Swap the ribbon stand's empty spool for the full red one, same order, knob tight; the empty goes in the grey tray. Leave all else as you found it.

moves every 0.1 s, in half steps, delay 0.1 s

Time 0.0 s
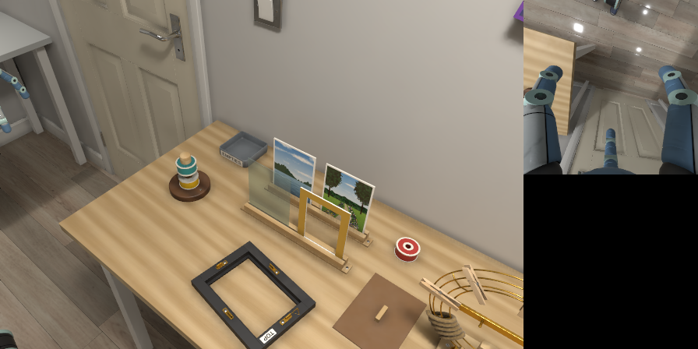C543 R341644464500600501442499581142t500418647i571541647m429541647e321533395

hold
B502499500
B506495500
B512490500
B519485500
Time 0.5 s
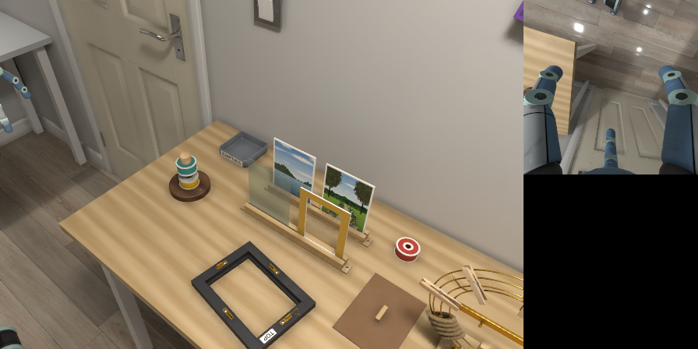C543 R346644464500600500442500581142t500418647i571541647m429541647e325533395

B525480500
B530477500
B534473500
B538470500
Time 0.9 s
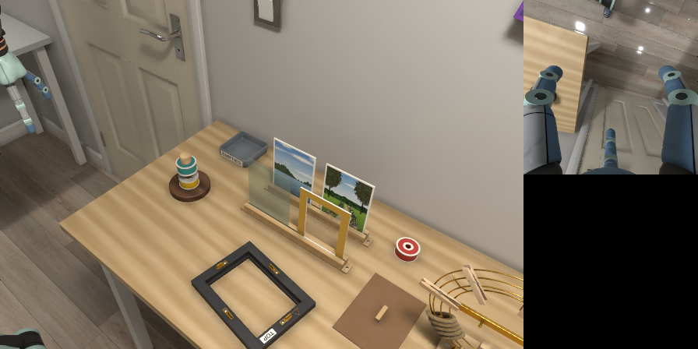C543 R360644464500600500442500581142t500418647i571541647m429541647e341533394

B541467499
B544465499
B546464500
B546464500
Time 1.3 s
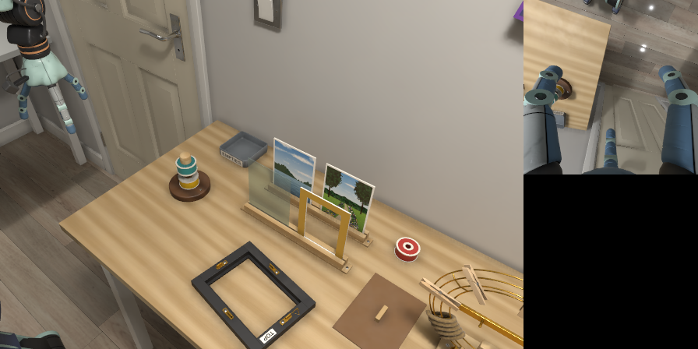C543 R386644463500600501442499581142t500418647i571541647m429541647e365533393

B546464500
B546464500
B543466500
B540468500
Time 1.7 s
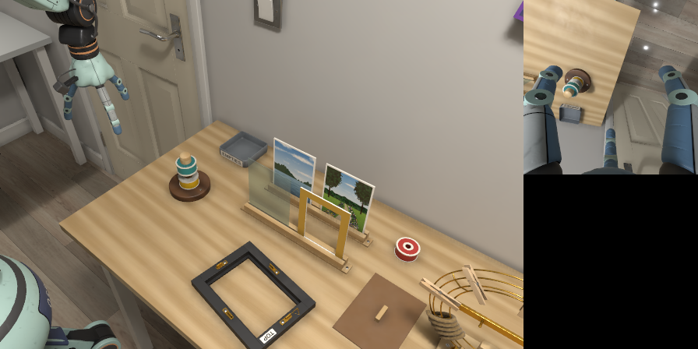C543 R412644462499600500442499581142t500418647i571541647m429541647e391533392

B537471500
B533474500
B529477499
B524481499
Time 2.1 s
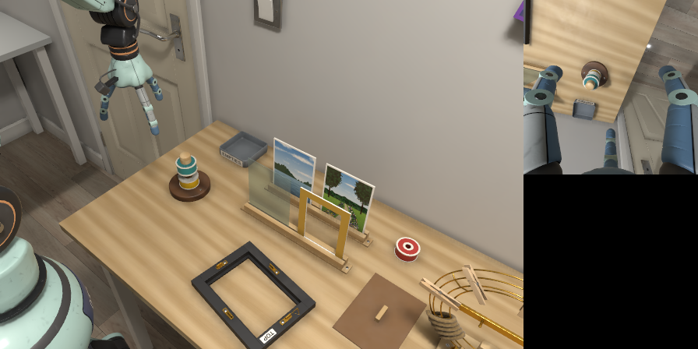C543 R431644461499600500442499581142t500418647i571541647m429541647e410533391

B519486500
B513490500
B506495500
hold
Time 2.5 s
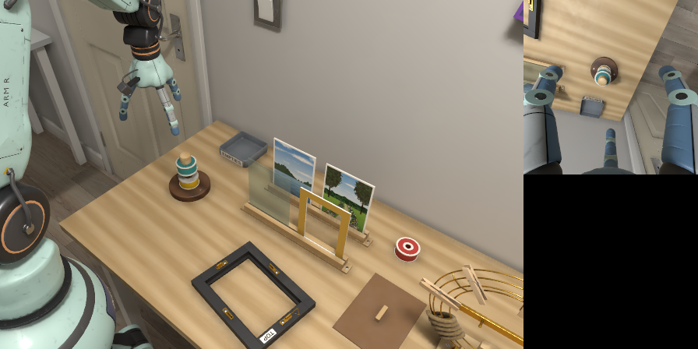C543 R439644461499600500442499581142t500418647i571541647m429541647e418533391

hold
hold
hold
R503502500500502500500t500501500i499500500m501500500
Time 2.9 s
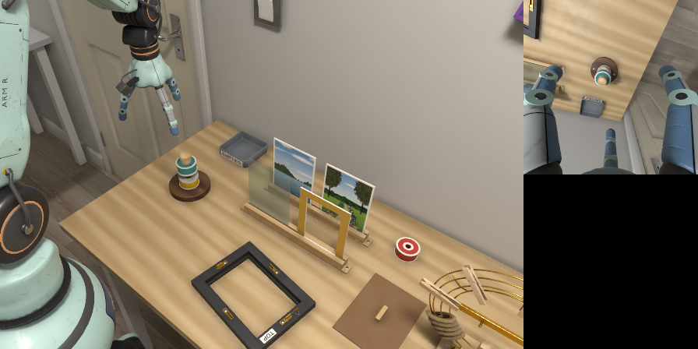C543 R438644461500600501442499581142t500418647i571541647m429541647e418533391

R503508500500516500500t500512500i490494500m510494500
R504514502500530500500
R506516505499536498500t500510499i491495499m509495499
R506516505499536498500t500507499i491495499m509495499
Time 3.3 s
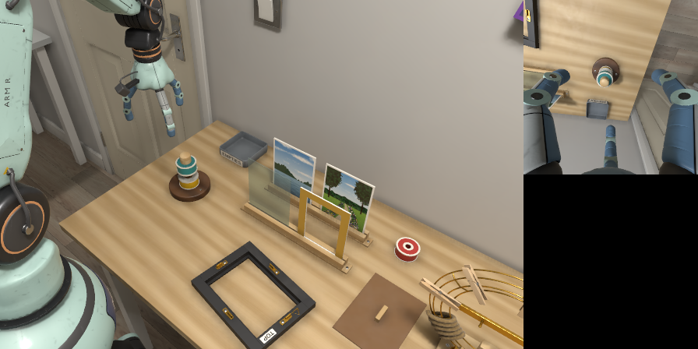C543 R439647461500600500458500591124t500430647i560535647m440535647e418534393

R506516505500536500500t500506500i490495500m510495500
R506518505500536500500t500505500i490494500m510494500
R505518504500536500500t500506500i489494500m511494500
R505516504500536500500t500507500i490494500m510494500
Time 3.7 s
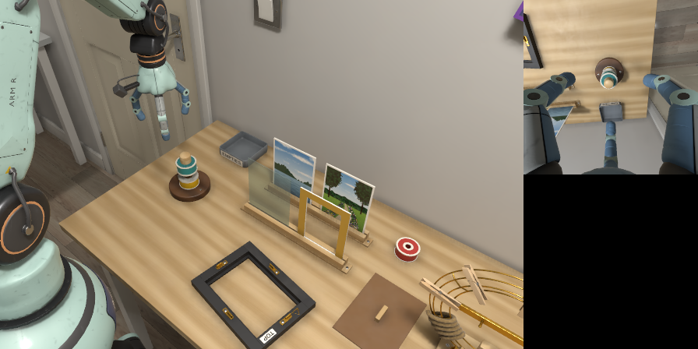C543 R440650462500600500485500599101t500438646i549528647m451528647e420536396

R506516505502536499500t500508500i490494500m510494500
R508518504502536499500t500508500i491495500m509495500
R507518502500536500500t500509500i496497500m504497500
R505516504500536500500t500509500i497498500m503498500
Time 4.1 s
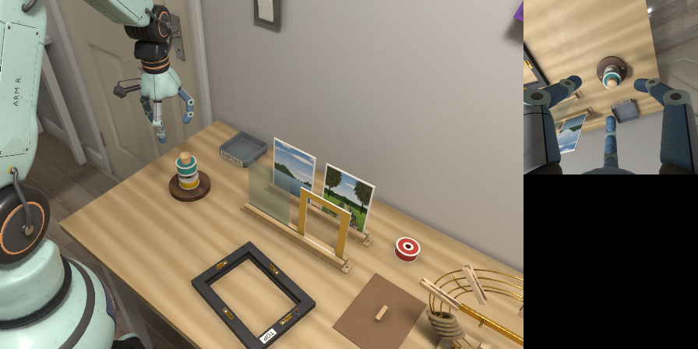C543 R442654463500600500513500599078t500448646i538522647m462522647e421537398

R506516505500536500500t500510500i498499500m502499500
R507516502500536500500t500506499i489494498m511494498
R507516502500536500500t500504500i499499500m501499500
R505516504500534500500t500508499i491495498m509495498
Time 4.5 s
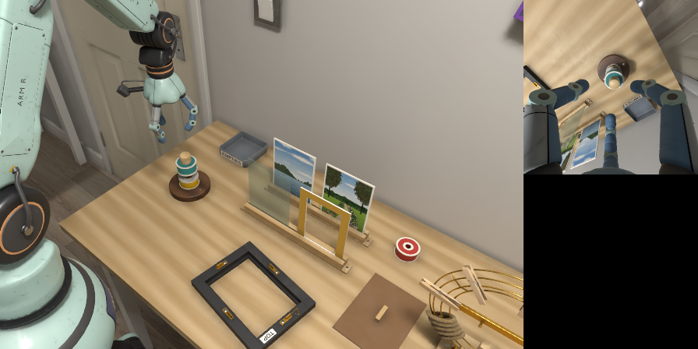C543 R443658464500600500540500592062t500457646i532519646m468519646e422539401

R506518505502536499500t500501501i504502501m496502501
R506518505502536499500
R505516504500536500500
R505516504500536500500t500499500
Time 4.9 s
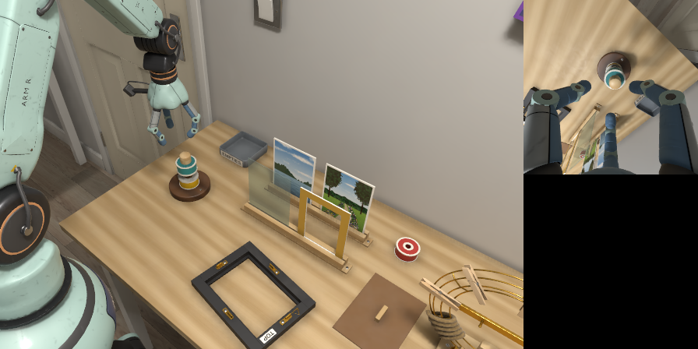C543 R445662465500600500564500577066t500458647i535520647m465520647e424541404

R505516504500536500500
R506516505500534500500
R508516504500536500500
R507516502502536499500
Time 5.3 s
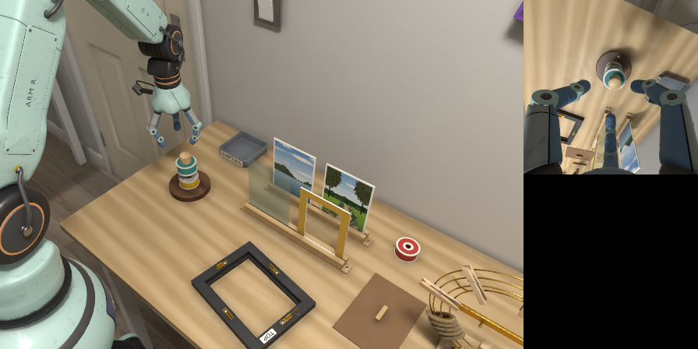C543 R446665466500600500583500556067t500458647i536521647m464521647e425543406

R505516504502534499500
R505516504500532500500
R504510502500520500500
hold
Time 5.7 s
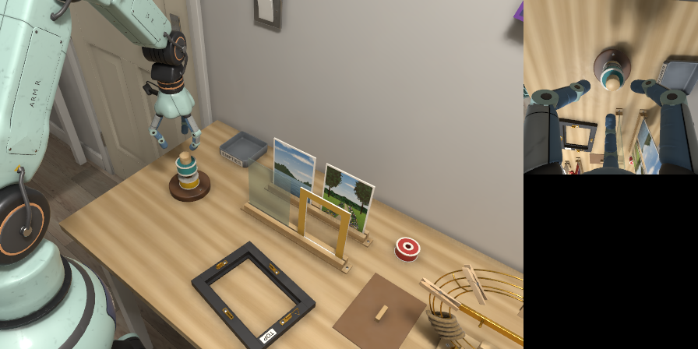C543 R447668466500600500593500537067t500458647i536521647m464521647e426545408

hold
hold
hold
R498500501
R497500502 B500499500
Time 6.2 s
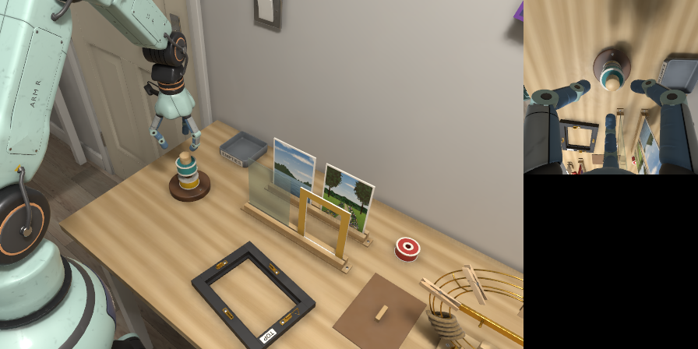C543 R447668466500600500593500537067t500458647i536521647m464521647e426545408

R495500504 B500497500
R494500505 B501496500
R492500506 B502494500
R490500510 B502493500
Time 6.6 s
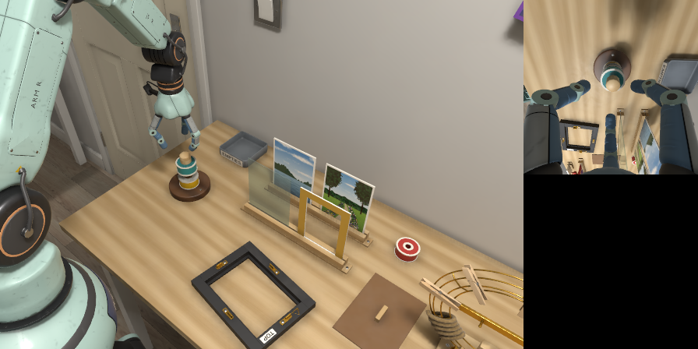C543 R447668466500600500593500537067t500458647i536521647m464521647e427545407

R489500511 B502492500
R484500512 B502491500
R484500515 B502489500
R482498516 B503488500
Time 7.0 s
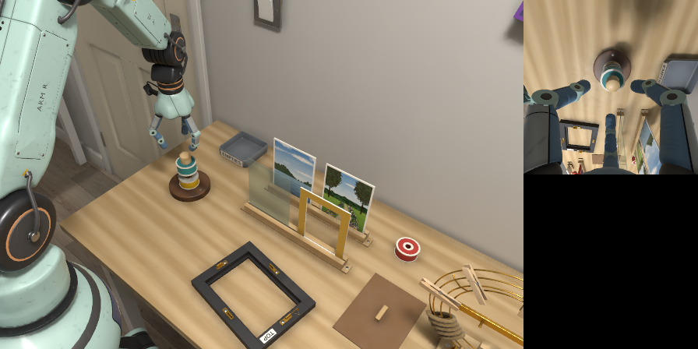C543 R447668467500600500593500537067t500458647i536521647m464521647e429546406

R481500515 B503487500
R479502519 B504486500
R479500519 B504486500
R477500520 B504485500
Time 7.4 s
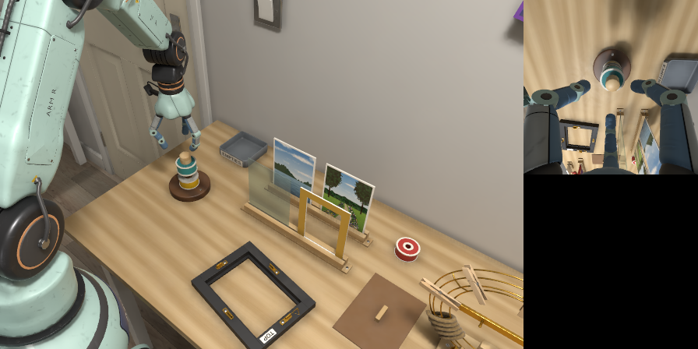C543 R447668467500600500593500537067t500458647i536521647m464521647e432547405

R476500518 B503485500
R475500519 B504485500
R473498521 B504484500
R476500521 B504484500
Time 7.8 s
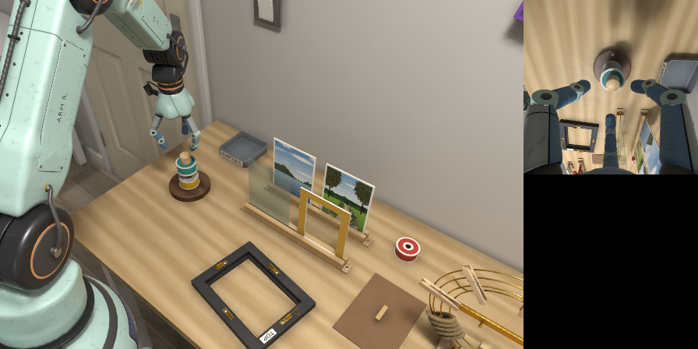C543 R447668466500600500593500537067t500458647i536521647m464521647e435548402

R477500520 B504484500
R476500521 B504484500
R475500519 B504485500
R476500518 B503486500
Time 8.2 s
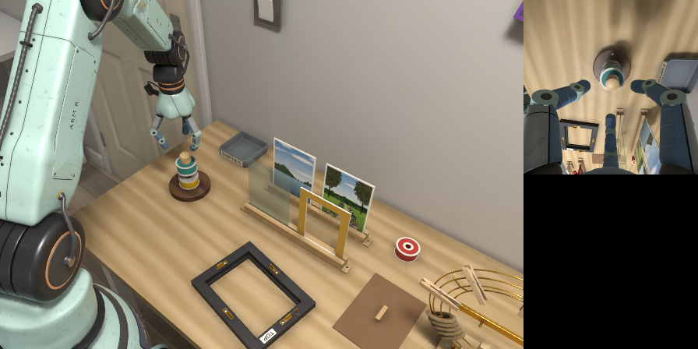C543 R447668466500600500593500537067t500458647i536521647m464521647e438550400

R479502519 B503486500
R478500517 B503487500
R482498516 B503487501
R482500516 B503488501
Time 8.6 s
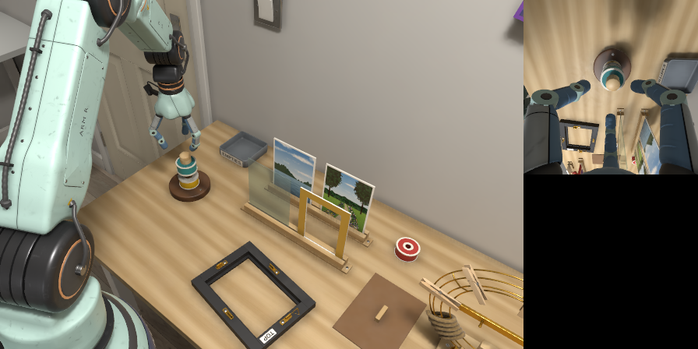C543 R447668466500600500593500537067t500458647i536521647m464521647e441551399

R483502513 B503489500
R484500512 B503491499
R489500511 B502492500
R490500510 B502493500
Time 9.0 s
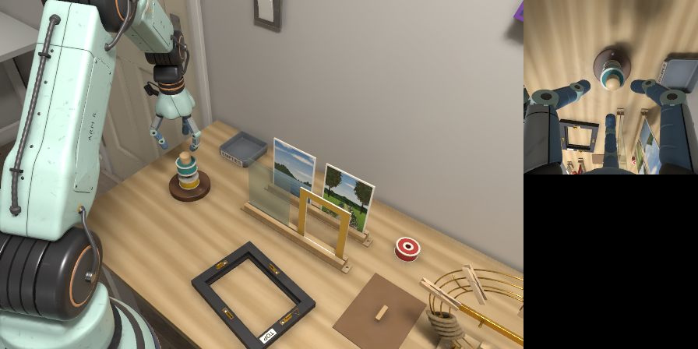C543 R447668466500600500593500537067t500458647i536521647m464521647e443552398

R490500507 B501494500
R494500505 B501496500
R495500504 B501497500
hold
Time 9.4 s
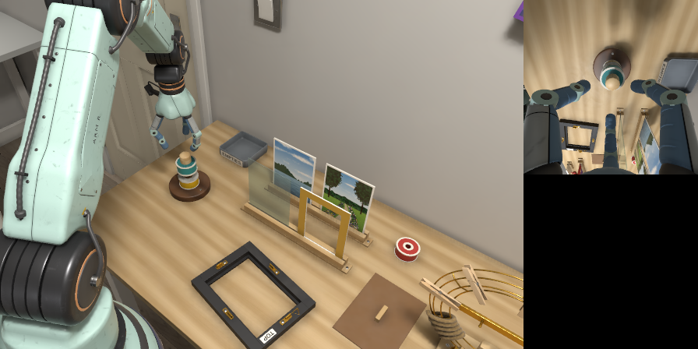C543 R447668466500600500593500537067t500458647i536521647m464521647e444553397

hold
hold
R500512500t500503500i498499500m502499500
R501526502t500508500i493496500m507496500
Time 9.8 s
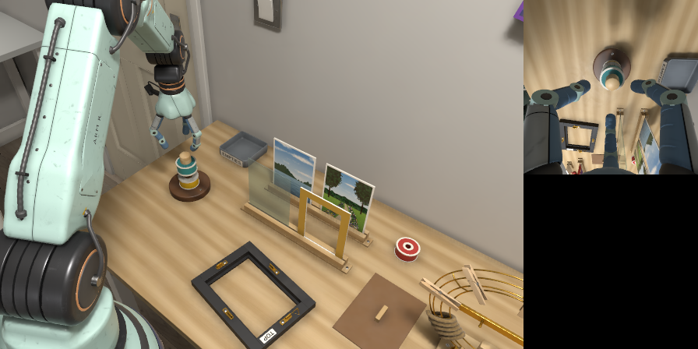C543 R447669466500600500593500537066t500459647i536520647m464520647e444554397

R502540503t500508498i490494497m510494497
R502546503t500504500i496498500m504498500
R500544500t500504500i496498500m504498500
R500534500t500503501
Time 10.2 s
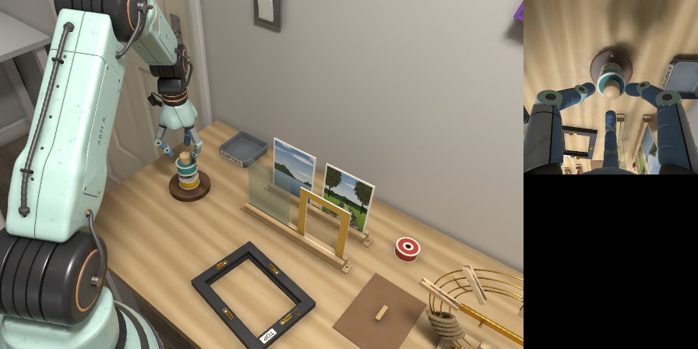C543 R448678467500600500593500537051t500466646i529517646m471517646e444558402

R500526500t500505499i494496499m506496499
R501516502t500515495i481489492m519489492
R500508500t500505499i495497499m505497499
Rt500496501i505503502m495503502
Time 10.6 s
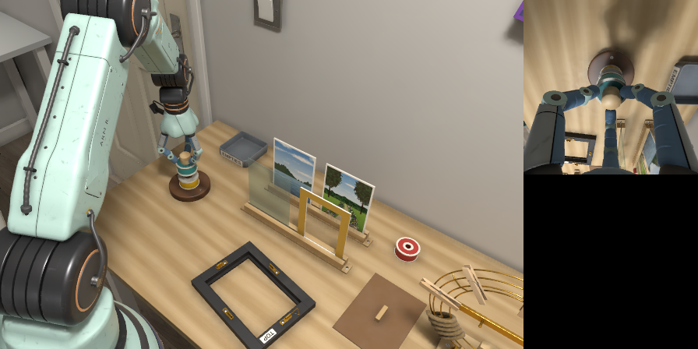C543 R448682467500600500593500537027t500478644i518510643m482510643e445560403

Rt500492503i510506504m490506504
hold
Rt500503501i497499501m503499501
Ri495497500m505498500
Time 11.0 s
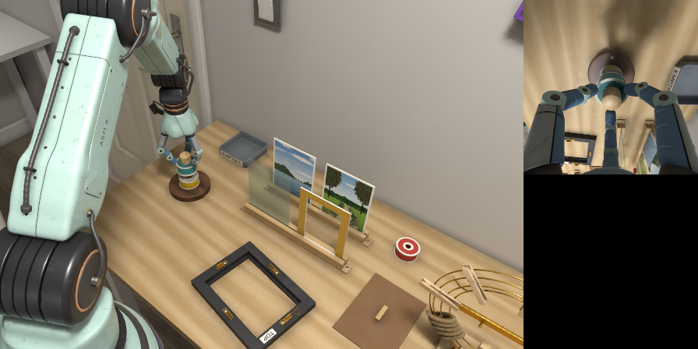C543 R448682467500600500593500537045t500471647i527515647m474515647e444560403

Rt500505500m505497500
Rt500505500i495497500m505497500
Rt500505500i495497500m505497500
Rt500505500i495497500m505497500
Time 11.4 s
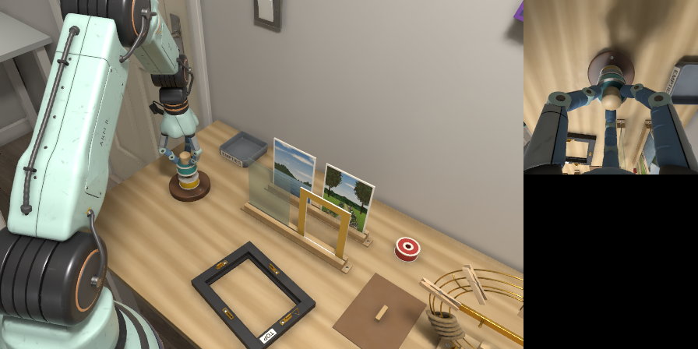C543 R448682467500600500593500537030t500477647i520512647m480512647e444560403

Rt500505500m505497500
Rt500503500i499500499m501499499
Rt500511495i485491492m515491492
Rt500521488i472484481m527484481
Rt500528482i463479472m536479472
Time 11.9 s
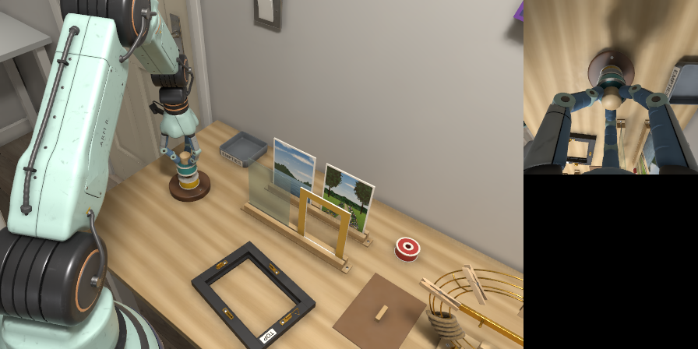C543 R448683467500600500593500537024t500481646i518511647m483510646e444560403

Rm535480473
Ri465479473m535482474
Rt500526484
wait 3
R500496500500490500500
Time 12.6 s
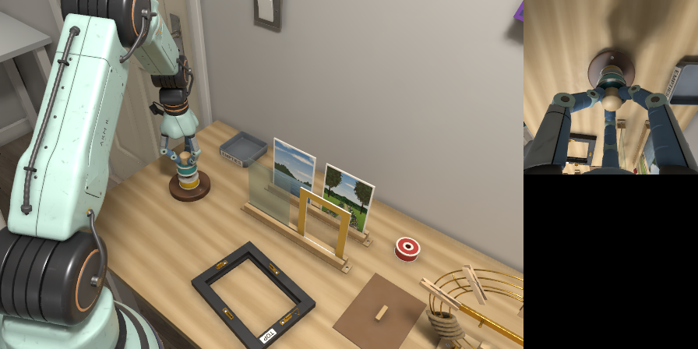C543 R448683467500600500593500537022t500482646i518511646m483509646e444561404

R499496498500478500500
R499496498500468500500
R500496497500460500500i467477473m537485473
R500496497500448500500
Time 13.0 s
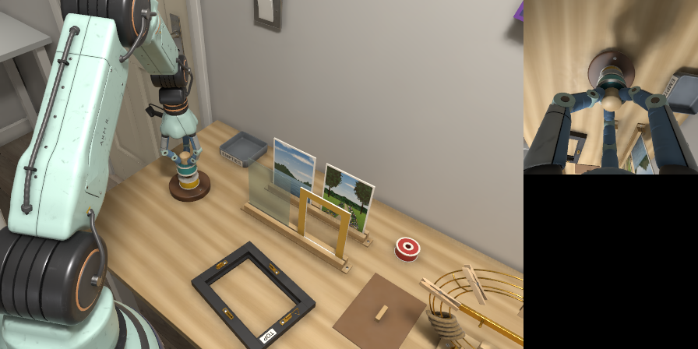C543 R448683467500600500580500560023t500482646i516512646m482508646e444561404

R502496499501434502500
R502496499501416502500
R502496499500402500500
R500496500500396500500
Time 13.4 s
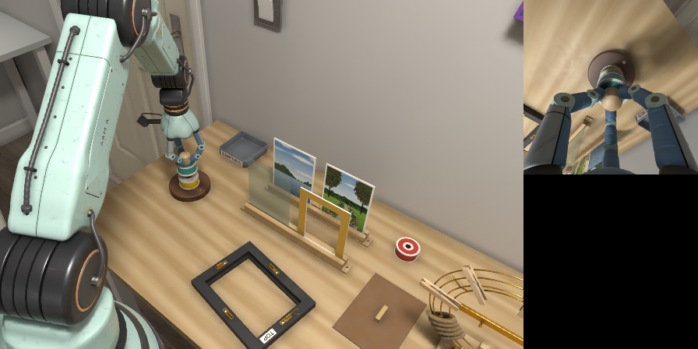C543 R448683466500600500535500594022t500482645i519510646m484510646e445560403

R500496500498394501500
R500496500498396501500
R498496501500396500500
R498496501500396500500
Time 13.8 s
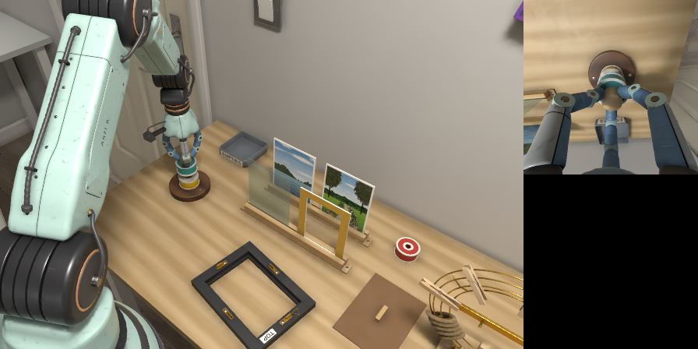C543 R448683467500600500457500590022t500482646i519509646m484510646e445560403

R497496500498396501500
R497496500498396501500i464481473m534483474
R497496500500394500500
R497496500500394500500
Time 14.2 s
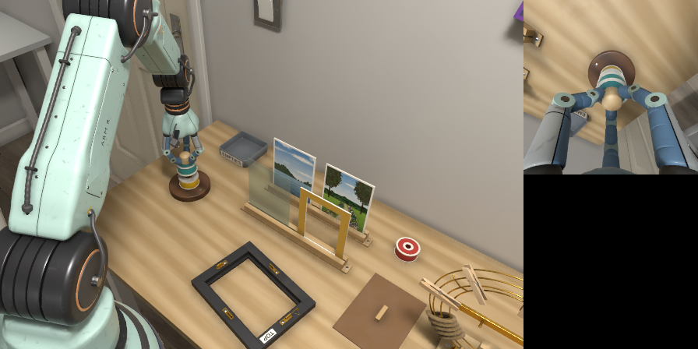C543 R448683467500600500405500532022t500482646i518510646m484510646e445561403

R497496500499394498500
R497496500497396500500
R497496500498396501500
R499496498500396500500
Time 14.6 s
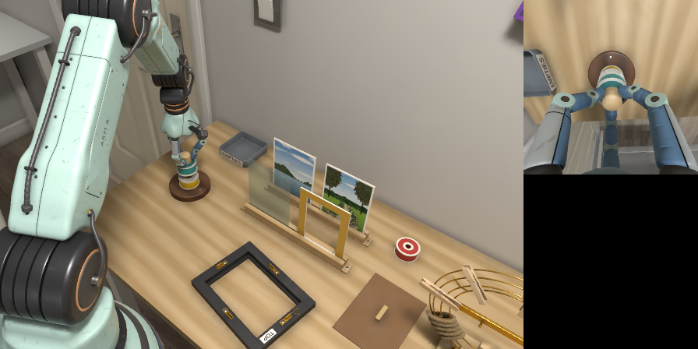C543 R448683467500600500411500454022t500482646i519510646m484510646e445561404

R498496497500396500500
R498496497500394500500
R499496498500402500500
R499496498499440498500
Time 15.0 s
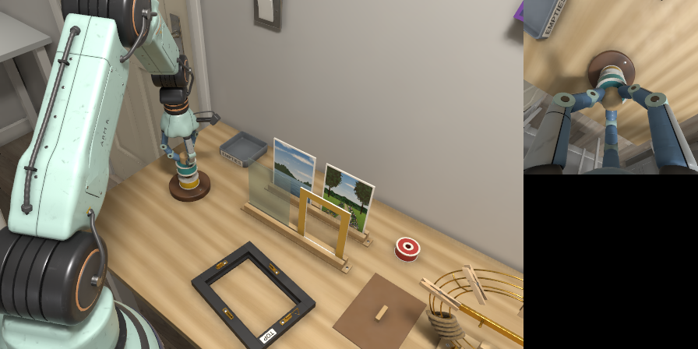C543 R448683467500600501469500405022t500482645i519510646m484510646e444561404

R499496498499480498500
hold
Ri463482472m534483475
Rt500520489i471485481m527486483
R500496497500504500500t500507497i489494496m510495496
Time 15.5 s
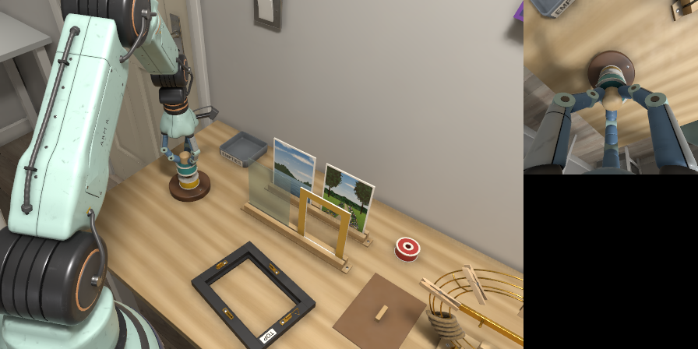C543 R448683467500600500478500403022t500482646i519510647m484510646e444561404

R500496497500506500500t500499500i501500500m499500500
R500498497500510500500t500497500i502502500m498501500
R500498500500516500500t500496499i503503499m496502499
R500500500500530500500
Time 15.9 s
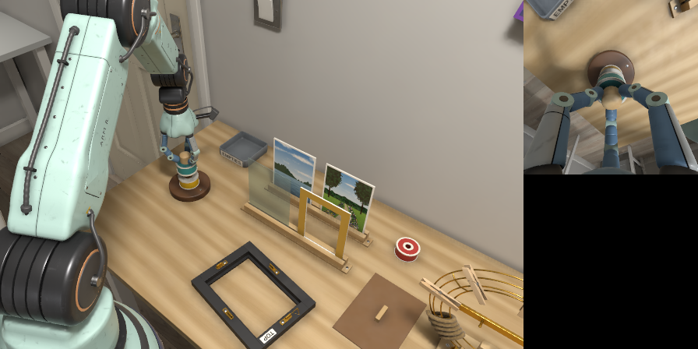C543 R447682467500600500472500404028t500478646i521510647m482511646e444560403

R500500500500550500500
R500500500500576500500t500499501m498501501
R500500500500598500500t500498501m498501501
R502500499502604499500i500501500
